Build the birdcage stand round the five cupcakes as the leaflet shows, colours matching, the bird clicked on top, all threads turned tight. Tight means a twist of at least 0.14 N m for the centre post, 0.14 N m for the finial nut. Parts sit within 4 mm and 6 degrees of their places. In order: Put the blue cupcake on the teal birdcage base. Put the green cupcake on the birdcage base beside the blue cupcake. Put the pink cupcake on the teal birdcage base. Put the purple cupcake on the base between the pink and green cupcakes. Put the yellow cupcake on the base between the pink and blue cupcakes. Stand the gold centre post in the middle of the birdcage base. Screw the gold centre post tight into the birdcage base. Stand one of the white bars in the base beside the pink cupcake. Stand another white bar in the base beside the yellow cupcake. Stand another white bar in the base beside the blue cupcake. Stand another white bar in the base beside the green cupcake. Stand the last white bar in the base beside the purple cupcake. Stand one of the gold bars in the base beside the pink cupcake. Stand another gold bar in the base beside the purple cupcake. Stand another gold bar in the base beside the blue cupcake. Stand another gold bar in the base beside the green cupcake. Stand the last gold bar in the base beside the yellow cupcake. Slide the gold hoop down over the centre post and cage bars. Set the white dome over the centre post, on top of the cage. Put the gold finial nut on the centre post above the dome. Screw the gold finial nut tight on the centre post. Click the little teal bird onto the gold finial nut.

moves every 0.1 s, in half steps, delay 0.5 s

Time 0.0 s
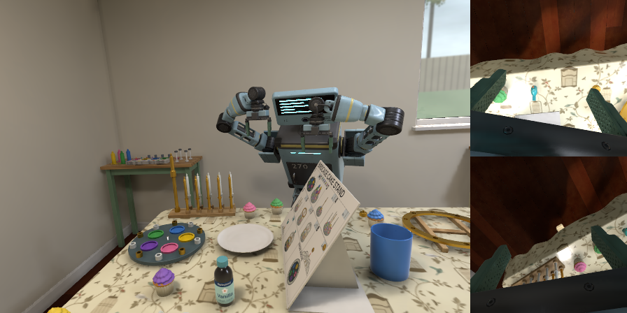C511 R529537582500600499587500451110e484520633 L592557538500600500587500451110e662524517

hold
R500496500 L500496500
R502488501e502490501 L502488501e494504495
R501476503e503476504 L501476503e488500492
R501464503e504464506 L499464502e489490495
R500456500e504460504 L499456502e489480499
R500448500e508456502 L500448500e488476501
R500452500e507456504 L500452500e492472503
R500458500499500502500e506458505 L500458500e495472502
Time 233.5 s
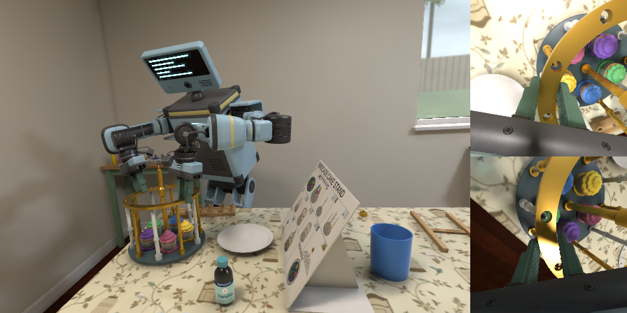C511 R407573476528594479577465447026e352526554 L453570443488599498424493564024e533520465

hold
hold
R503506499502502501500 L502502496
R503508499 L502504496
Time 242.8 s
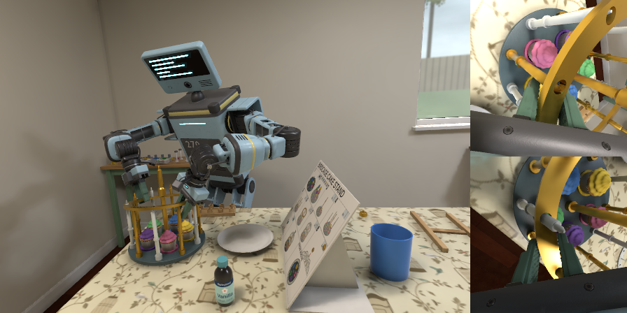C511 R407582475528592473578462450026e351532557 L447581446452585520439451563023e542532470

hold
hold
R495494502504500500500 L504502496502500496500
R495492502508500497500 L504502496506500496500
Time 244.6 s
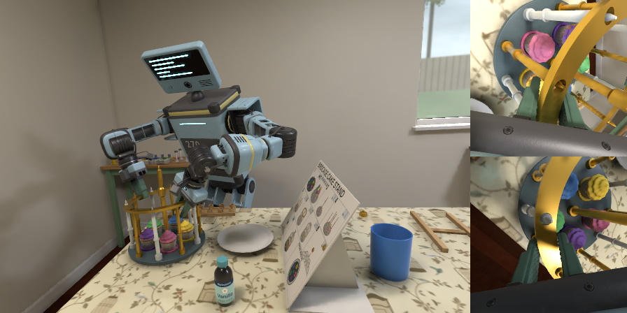C511 R407578476532594486576466444026e355529553 L447580446455583532437445555023e537532468

hold
R496498503
R496500503500500500500 L506502496497498496500
R496500503498500499500 L506502496496498496500
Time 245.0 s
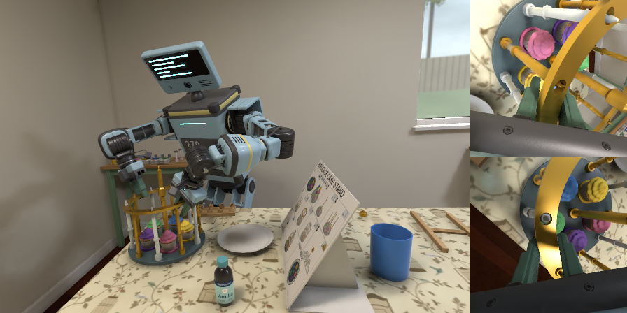C511 R407577476533594489575467443026e355529552 L447580446456583535437444553023e536532468

R497500501497500501500
R497500501
R497498501 L507502495497500496500
hold
hold
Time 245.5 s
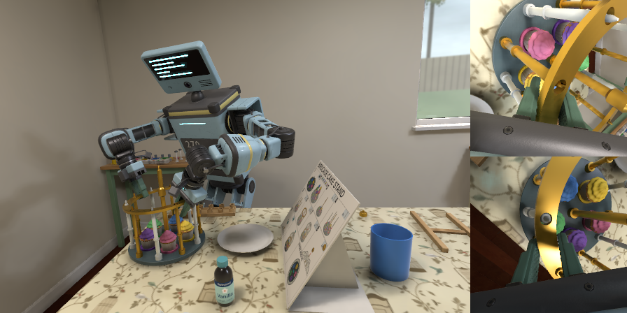C511 R407577476533594488576467444026e355529552 L447580446456583534436444553023e536532468

R497500501497500501500 L504502496494500499500
R497502501494500504500 L504502496491500500500
R496502503492500503500 L504502496491500500500
R495502502494500504500 L504502496491500500500
R496502500494500504500 L505504494490500502500
R496502500493500505500 L504504493490500502500
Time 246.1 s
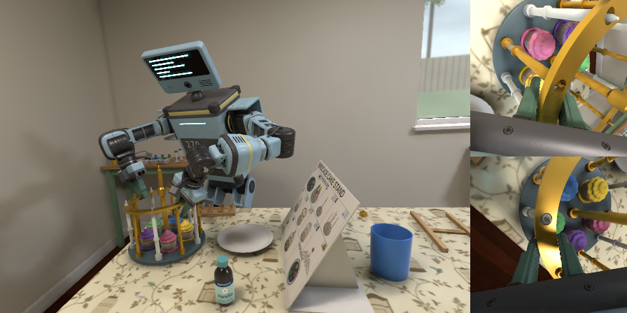C511 R407578476533594487576466444026e355530553 L447580446456583534436445554023e537532468

R496504500491500504500 L504504493490500502500
R496504500491500504500 L504504493490500502500
R496504500493500505500 L505506494490500502500
R497504501494500504500 L505506494493500501500
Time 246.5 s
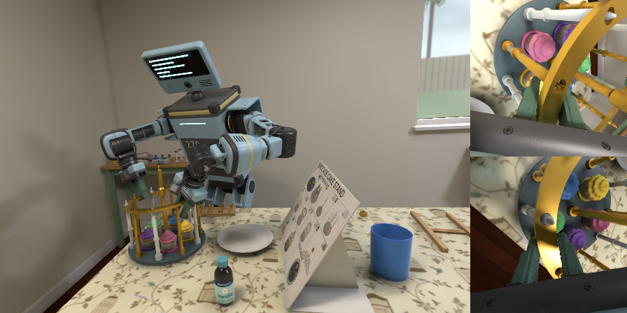C511 R407579476531593483576465446026e353530554 L447580446455584529437447557023e539532469

hold
hold
L505504494498500499500
hold
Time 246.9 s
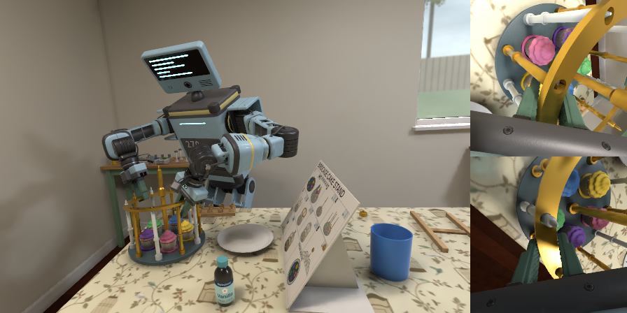C511 R407580476529593477577463448026e352531556 L447581446453585524439449560023e541532469

hold
hold
hold
L506504496
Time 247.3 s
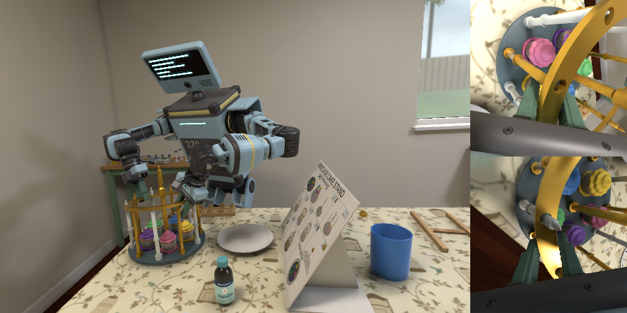C511 R407581476528593475577463448026e351531556 L446581446452585522439449561023e541532469

R496502503 L506508496
R496504503501500503500 L506510496
R496504503 L506514496500500500500
R496506503 L506516496
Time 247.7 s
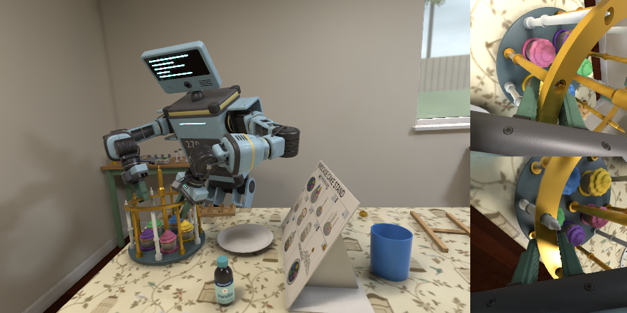C511 R407581476528593475577463448026e351531556 L446581446452585523439449561023e541532469

R497506501501498503500 L508516497
R496504500503498504500 L506516496
R495504502 L506518496500500500500
R495506502 L505520498
R496508503 L508522497
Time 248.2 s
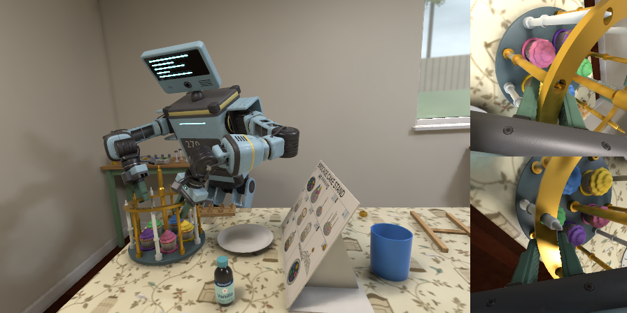C511 R407581476527593475577463448026e352531556 L446582446452584523439448561023e541532469

L508524497
R495504502
R495502502504500502500
hold
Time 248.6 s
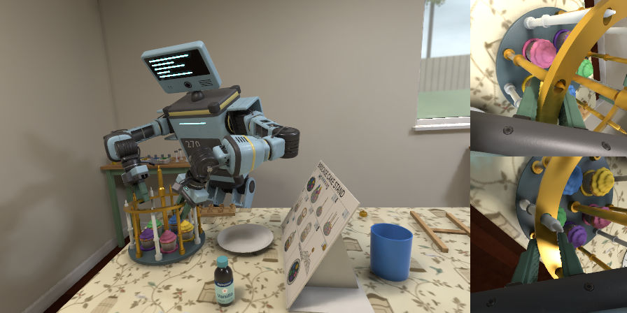C511 R407582476527593476577464448026e352532556 L446582446451584523440448561023e541532470

hold
L505514498
L505510498501500494517
L505508498
hold
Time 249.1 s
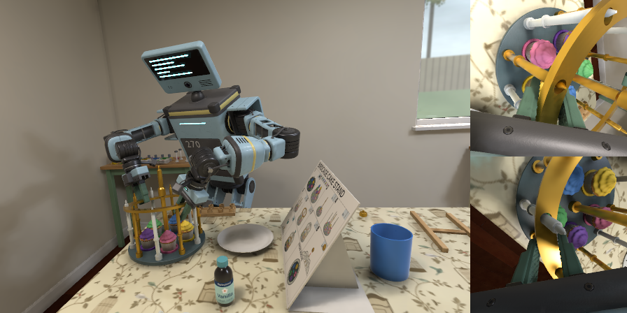C511 R407583476527593476578464448026e352532556 L446583446450584523440448561023e541533470

L499500502
hold
hold
hold
L507492499498496495500e505482498
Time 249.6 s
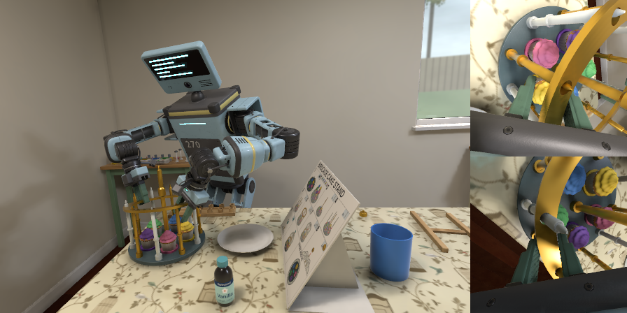C511 R406583476526593476578465448026e352532556 L447584445452585523439449561040e541533470

L515480496494492490500e510474498
L520472497492490485500e509476500
L521470499491490482500
L517470502490492484500
